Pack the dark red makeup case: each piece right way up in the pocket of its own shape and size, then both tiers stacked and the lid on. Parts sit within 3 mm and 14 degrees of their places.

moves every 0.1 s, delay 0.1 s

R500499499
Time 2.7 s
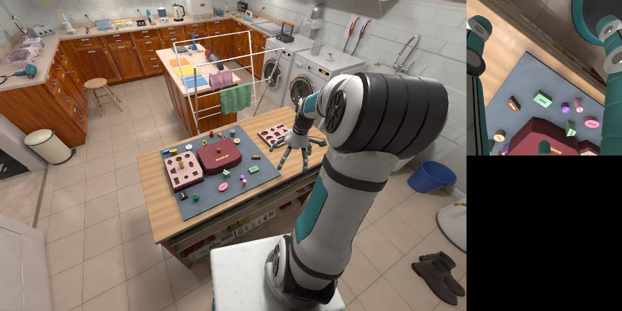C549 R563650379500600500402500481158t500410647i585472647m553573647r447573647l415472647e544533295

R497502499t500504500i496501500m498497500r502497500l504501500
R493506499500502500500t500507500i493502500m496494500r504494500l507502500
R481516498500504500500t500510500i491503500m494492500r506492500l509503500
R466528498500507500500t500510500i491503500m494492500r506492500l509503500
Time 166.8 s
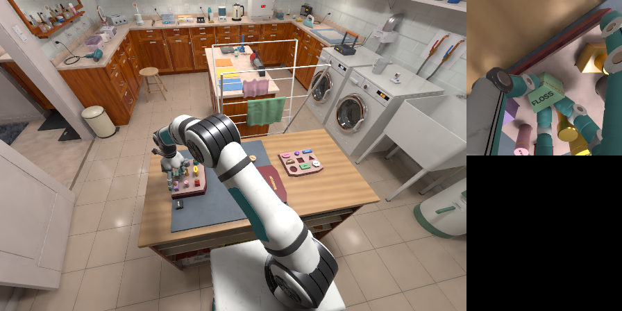C549 R425686381496600501598504520026t500476647i589471645m511516646r489516646l411471645e487568319

Rt500500499
Rm501501500r499501500
Rt500496500m503504500r497504500
Rt500496500m503503500r497503500
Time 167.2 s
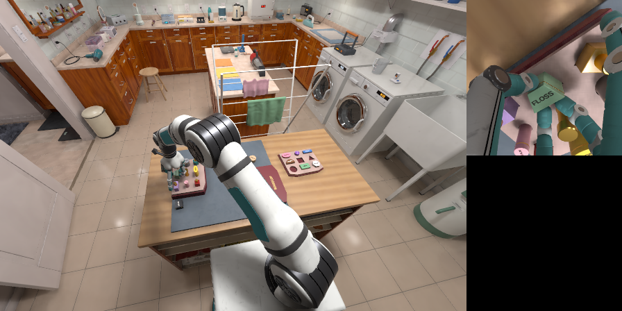C549 R425686381496600501598504520030t500475646i589471645m513518646r487518646l411471645e487568319

Rt500497500i504499498r497503500l496499498
Ri513496492m502502501l486495492
R501497500i518494489r499502501l484494491
R501493500i517495488m501502501l485495490
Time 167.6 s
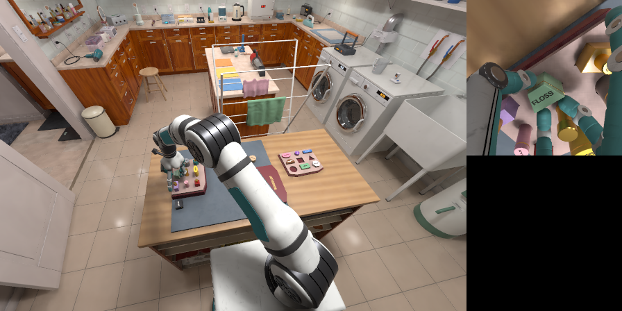C549 R425685382496600501598504520037t500472646i603466637m515521646r485521646l396466637e487567319

R501484499t500503500i513496490m498498500r501498500l488496490
R502472499t500502499m499499499r501499499
R504465499t500507497i503499497m496494497r504495497l496499496
R509464500t500502500i503499497m499499500r501499500l495498495
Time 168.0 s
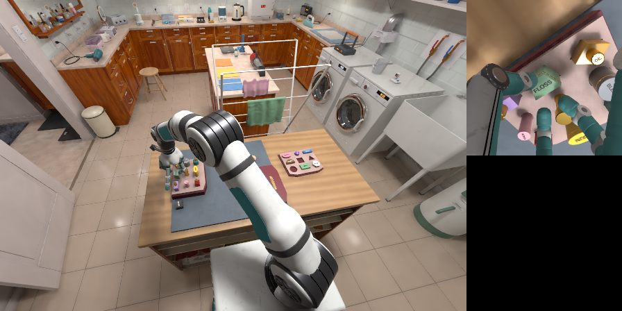C549 R425676381496600501598504520032t500476645i611464631m514519645r486519645l392465634e490563316

R516471502500501499500t500502500i501500499m499498500r501498500l496499496
R526483505499502497500t500506498i497501503m496495498r504495498l498499498
R526492505499502497500t500499501i501500499m501501501r500501501l495498496
R520497503499501497500t500502499i499500501m499498499r501498499l496499496
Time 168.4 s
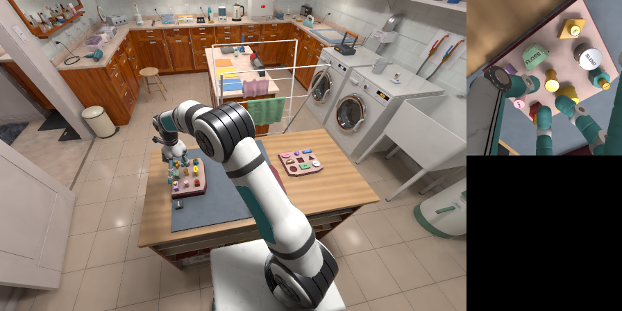C549 R434668383499600500598501518023t500480644i611464631m511516645r489516645l392465634e495557315

R511498501t500496502i502499498m502503502r498503502
Rl497499497
Rl498499498
Rt500499501i501500499
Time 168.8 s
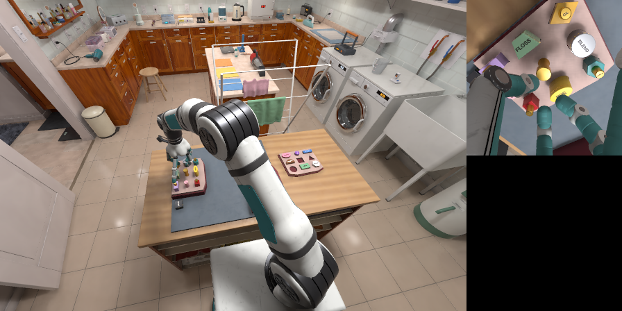C549 R437667384500600500598500518030t500477646i613463629m513518646r487519646l387463629e496557315

Rm501501500
R501501499
R501503499
R501510499
R501519499
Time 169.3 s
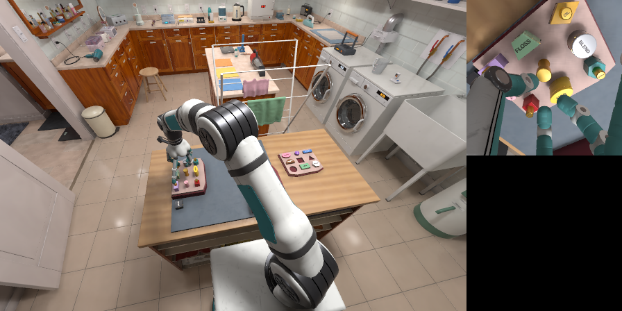C549 R437670384500600500598500518031t500476647i613463629m514519646r487519646l387463629e495558316

R501526499
R501529499
R502523499
R502514499
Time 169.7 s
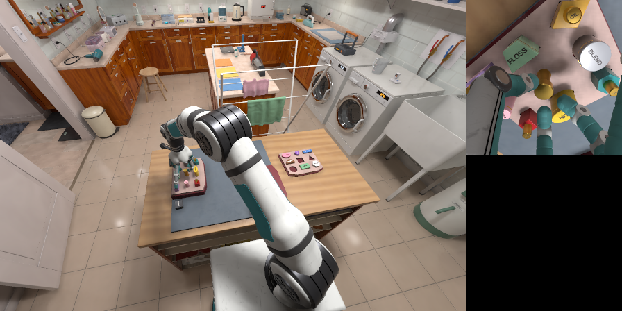C549 R437681384500600500598500518031t500476647i613463629m514519646r487519646l387463629e493563319

R502505499t500504500m498498500r502497500
R501501499t500505500m497496500r502496500
R501499499t500505500r503496500
Rt500505500m497496500r503496500
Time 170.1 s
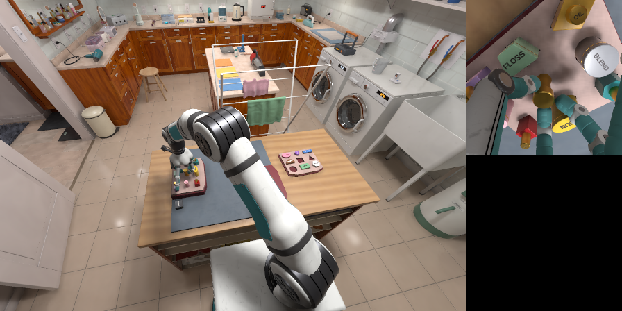C549 R437683384500600500598500518023t500481647i613463629m512516647r488516647l387463629e492563319

Rt500501500m497496500r503496500
Rt500502499m500499500r501499499
Rt500513492i497501502m494491494r507491493l503501503
Rt500525484i494502505m488484487r512483487l505502505
Rt500531478i494502505m484479482r516478482l506502505
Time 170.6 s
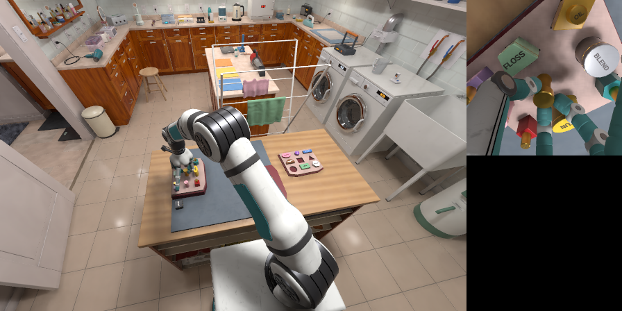C549 R437683384500600500598500518018t500483646i610464631m510514646r490514646l389464631e492563319

Rt500530478i494502505r516478482l506502505
Rt500525483i494502505m488483487r513481486l506502505
Rt500521486i494502505m489485489r511483488l506502505
Ri494502504l506502504
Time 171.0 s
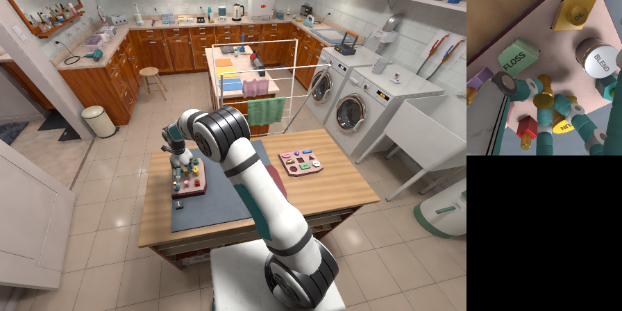C549 R437683384500600500598500518018t500483646i603466637m510514646r490514646l396466637e492563319

Ri494502504l506502504
Ri493502504l506502504
Ri493502504l507502504
Ri494502504
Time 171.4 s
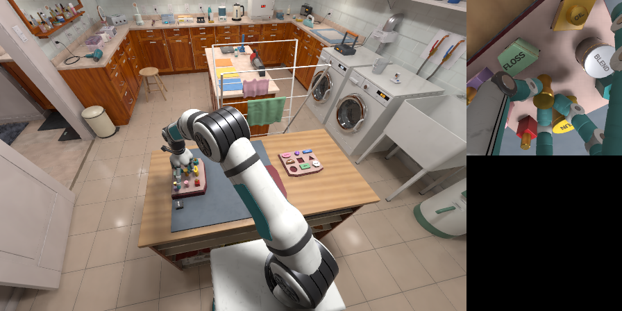C549 R437683384500600500598500518018t500483646i595469642m510514646r490514646l404469642e492563319

R503494501500501500500i495502503
R505491505500502500500l503501501
R511491515501505501500t500523485i499500500m489484488r512482487l503501501
R517495525500508501500t500522486i499500500r511482488l503501501
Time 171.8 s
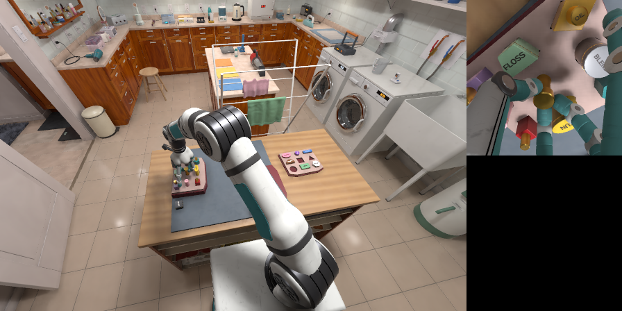C549 R439681387500600500599500514018t500483646i591471645m510514646r490514646l409470644e494563320

R523495534500511500500t500524484i499500500m488483487r513481486l502501501
R526496539500512500500t500527481i498501501m486481484r514479483
R525497536501511500500t500529478m485479482r516477481
R520497529501509500500
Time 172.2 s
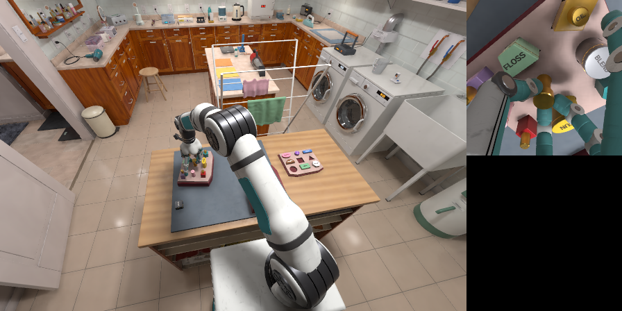C549 R449681402500600500600500498018t500483646i589471645m509514646r490514646l411471645e498568327

R513497518500506500500
R507497509t500529479
hold
R502497500501500500500
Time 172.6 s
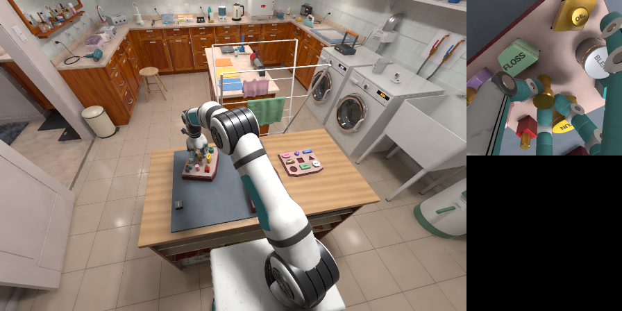C549 R452681407500600499600500492017t500484646i589471646m509514646r490514646l411471645e499570330

hold
hold
hold
R500499499
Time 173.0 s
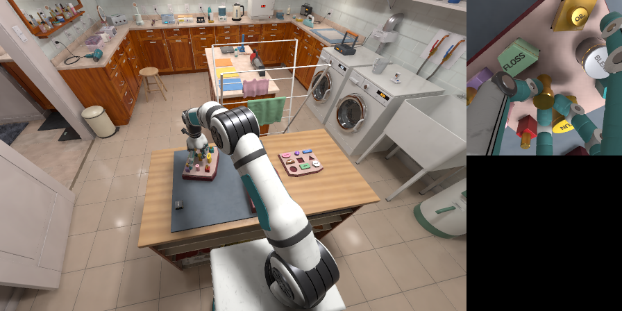C549 R452681408500600500600500492017t500484646i589471646m509514646r490514646l411471645e499570330

R500501500499500499500
R501502500
R501502499
R502501498
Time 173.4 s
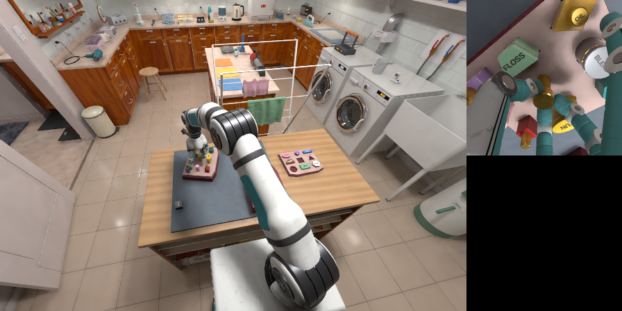C549 R452683408501600499600499492017t500484646i589471646m509514646r490514646l411471645e499572331

Rr515476480
hold
hold
R501499499t500515491m492488492r508487492
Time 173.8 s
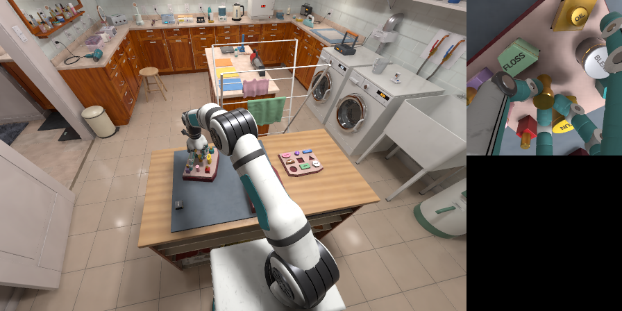C549 R452683408501600499600499492018t500484646i589471646m509514646r490514646l411471645e499572331

Rt500501500m500499500r501500500
R501498499t500499500m500501500r500501500
hold
Rt500500499m500500499r500500499
Rt500500499m501500499r500500499
Rt500496499i502499499m503503499r497503499l498499499
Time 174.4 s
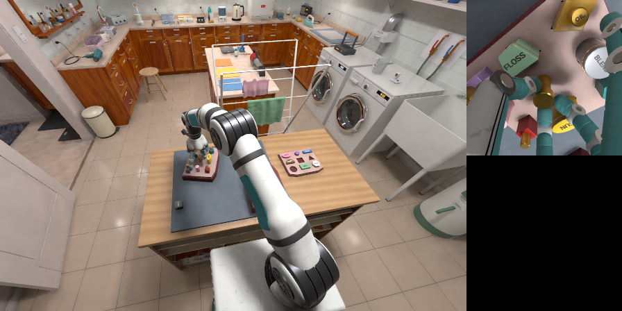C549 R452683408501600499600499492023t500481646i589471646m511516646r489516646l411471645e498572331

Rt500494500i513496493m504504500r497504500l488496493
Ri515495491m503504501l487496492
Rt500498501i514495491l487496492
R501496499i511496492l489496492
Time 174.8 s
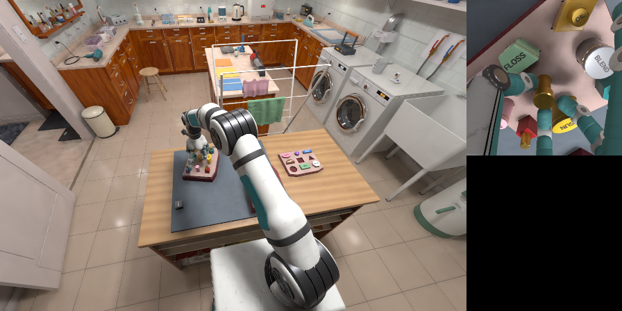C549 R452683408501600499600499492033t500475646i604466637m514520646r486520646l397467637e498572331

R501491499i510497492l491497494
R500483495t500496500m503504500r497503500l492497494
R498475487500499500500t500492500i504499496m504506500r495506500
R493476475500497500500l498499498
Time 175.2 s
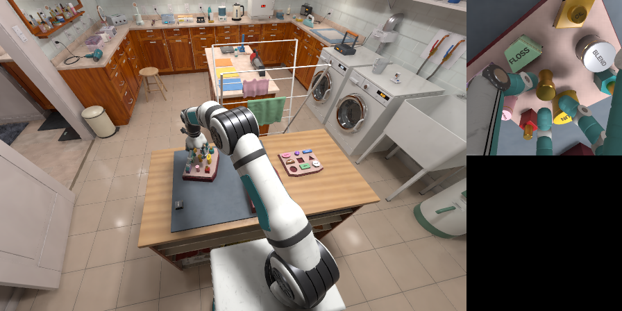C549 R451675404501600499600499494043t500470647i611464631m517523646r483523646l389464631e499568328

R489485460500495500500l499500499
R486494449500494500500
R484497444500493501500i502499498m501501500l498500498
R484498443500492501500
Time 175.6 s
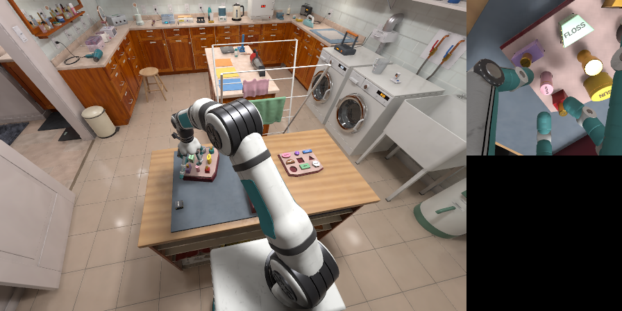C549 R445673386500600500600500502048t500468647i609465632m518526646r481526646l389464631e498557317

R484499443500492500500l497499497
R484501443500492500500i504499496
R483504443500491500500
R485510446499491500500
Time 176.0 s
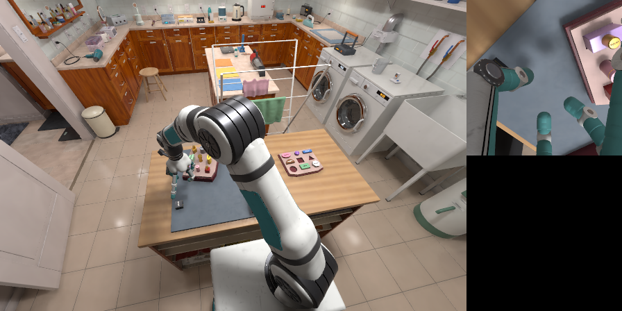C549 R437674361500600501599499514048t500468647i610464632m519526646r481526646l389464631e496549305

R487520452499492500500
R490522464500494501500
R495517478500496501500
R499508490
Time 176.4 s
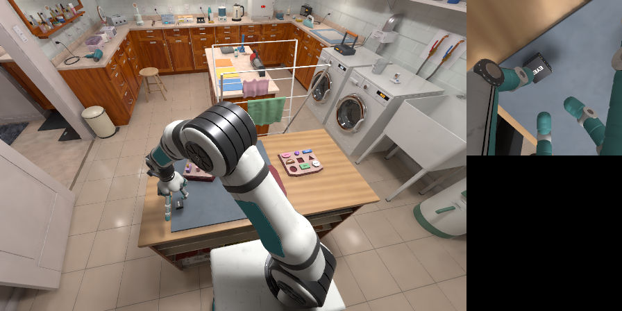C549 R433683346500600501597500524048t500468647i610464632m519526646r481526646l388464630e492550301

hold
R501499499
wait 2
R501502500
R501506500
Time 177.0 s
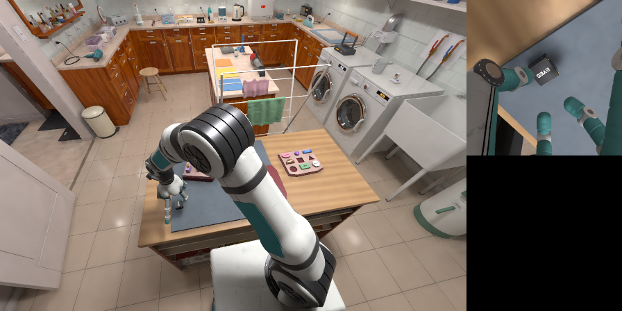C549 R432683345500600500597500524048t500468647i610464632m519526646r481526646l388464630e491550301

R501515499
R501523499
R501528499
R501527499
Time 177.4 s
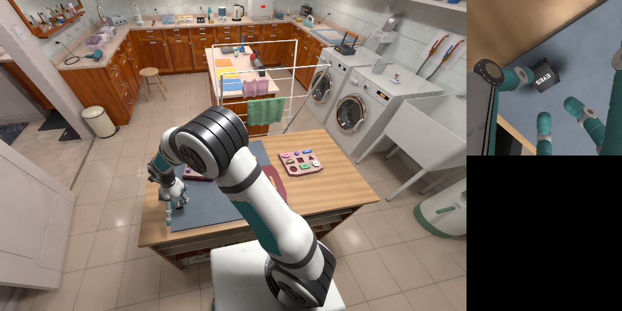C549 R432693345500600500597500524048t500468647i610464632m519526646r481526646l388464630e487555304

R501518499
R501509499t500502500i503499497m499499500r501499500l499499499
Rt500505500m497496500r503496500
hold
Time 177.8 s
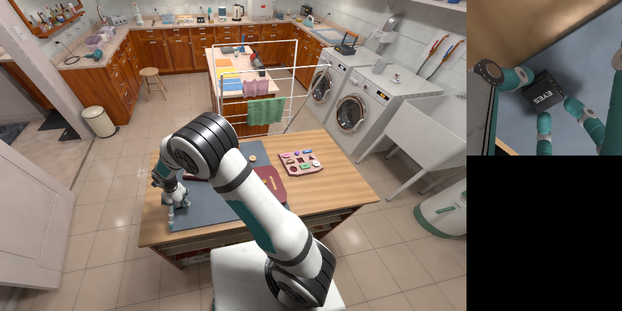C549 R432699345500600500597500524045t500470647i610464632m518525646r482525646l388463630e485558306

Rt500505500m497496500l499500499
Rt500505500m497496500r503496500
Rt500501500m500499500r501500500
Rt500506497i501499498m497495498r503496498l500501500
Rt500512494i499500501m494491495r506491495l503501502
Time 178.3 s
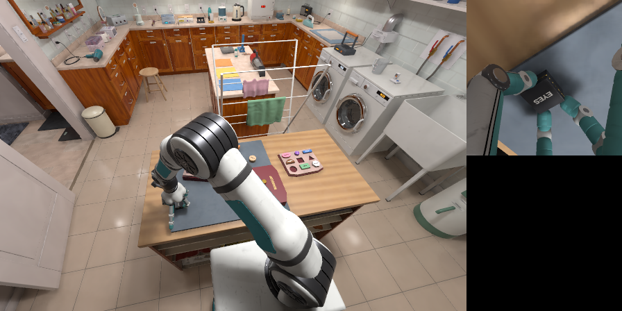C549 R432699345500600500597500524039t500473647i610464632m516522647r484523647l389464631e485558306

Rt500516491i496501504m491488493r508488493l505502505
Rt500515492i495502504m492488493l506502505
Rt500516492i494502505m494487494r505489495l505501504
Ri494502505r503489496l504501503
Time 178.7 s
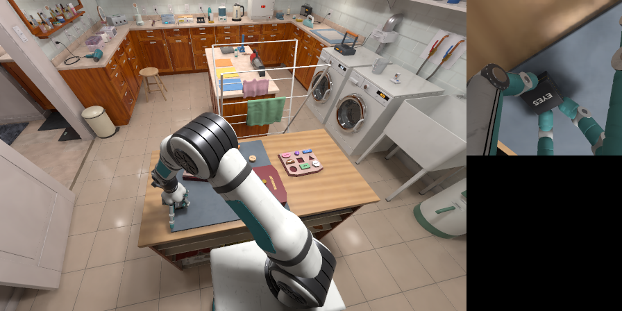C549 R432699345500600500597500524033t500475646i604466637m512522645r488521645l396467637e485558306

Ri494502504m498487495r501488496l504501502
R502498500i497501502l503501502
R506493501i498501501m499486495
R513486504i497501502r501488496l505501503
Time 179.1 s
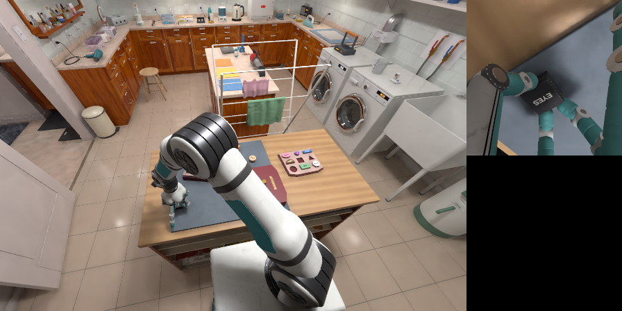C549 R433699345500600500597500524033t500475646i599468640m512521645r488521645l400468640e486557306

R527472511l504501502
R542460517i496501502r500487495l503501502
R554454522i498501501m499486494l503501502
R559457524
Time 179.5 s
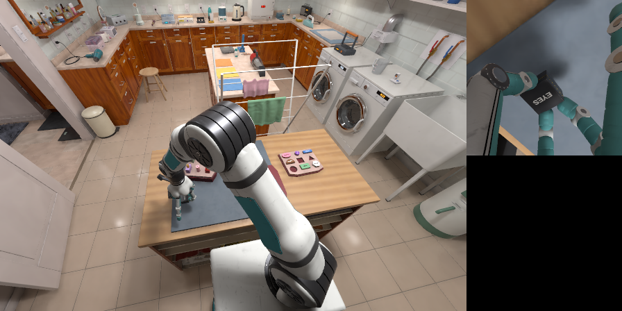C549 R446685351499600500597501524033t500474646i595469643m512521646r488520645l404469642e500546303

R560469525499501499500i498501501m500486495r499488496l501501501
R560482525
R560492525500502499500
R561498525500503499500i498501501m501485495r498488496l498499499
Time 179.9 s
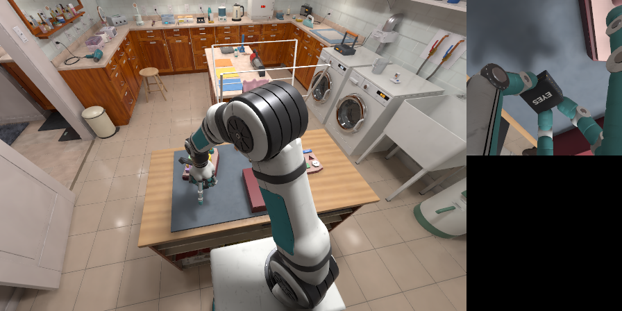C549 R474674363499600499598501522033t500474646i593470644m513521646r487519645l405470643e514540302

R561499525500503499500
R561500525500502499500i498501501m501485494l498499498
R561500525500502499500i498500501m501485494l497499498
R561500525500502499500
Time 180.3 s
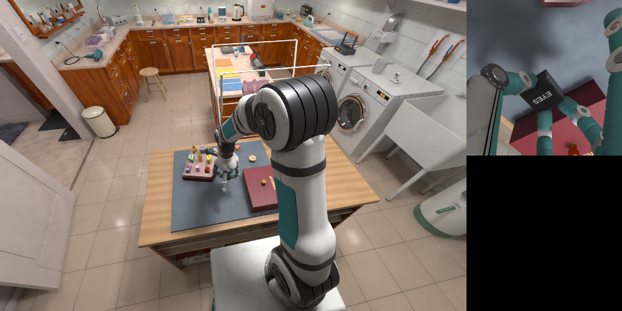C549 R497674373499600499598501519033t500474646i592471644m513520646r487519645l404469642e524539306

R561499525501502499500
R561499525501502499500i499500500m502486494r497488496
R561500526500502499500
R560500526
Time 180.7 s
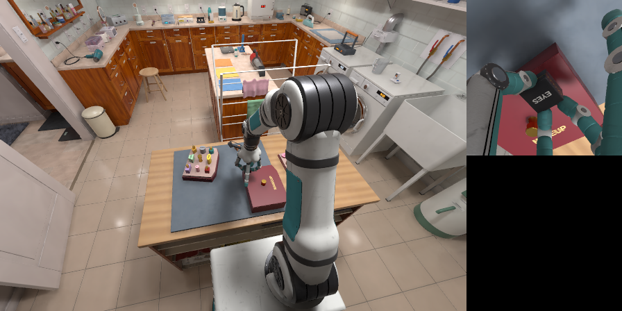C549 R523674384499600499599501516033t500473647i590471645m514519645r487519645l401468641e533541312

R560500525t500518491i499500500m503487496
R560499525
R561499525r496488497
R560500525500499499500
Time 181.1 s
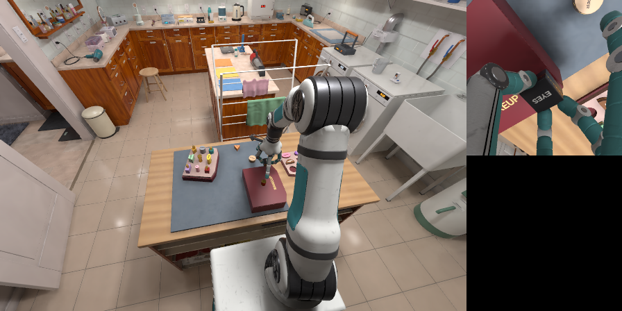C549 R552674396500600499599501515033t500473647i589471645m514519645r487519645l401468640e543546319

R560500525500498499500
R560500525501497499500
R560502524501497500500
R558506524500497500500t500519491m504487496r495488496
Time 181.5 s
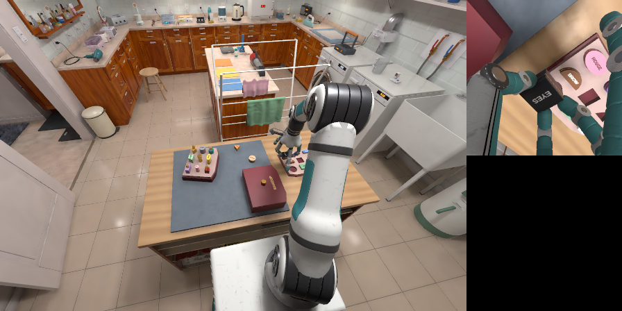C549 R574674406500600499598500518034t500473647i589471645m514519645r487519646l401468640e555555326

R554519523500496499500
R547532520501496499500
R531540512
R516539506501499499500r494488497
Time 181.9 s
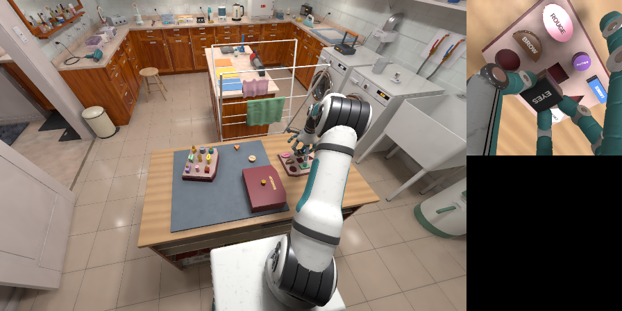C549 R596685415500600498597501523034t500473647i589471645m514519645r486519645l401468640e565570335

R505528502
R500515500
hold
R498500498
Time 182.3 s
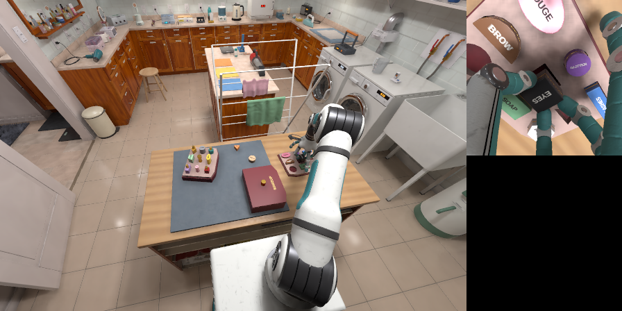C549 R599695416500600499597500524034t500473647i589471645m514519645r486519646l401468640e567576338

R499499499
hold
hold
R500500499500500499500
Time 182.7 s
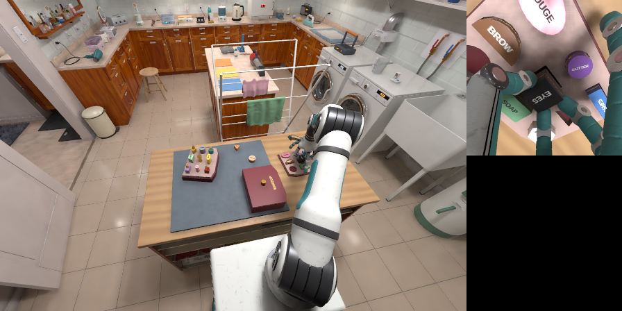C549 R599696416501600499597500524034t500473647i589471645m514519645r486519646l401468640e566576338

R500501499500500498500
R500502498
R500502498
R500502499
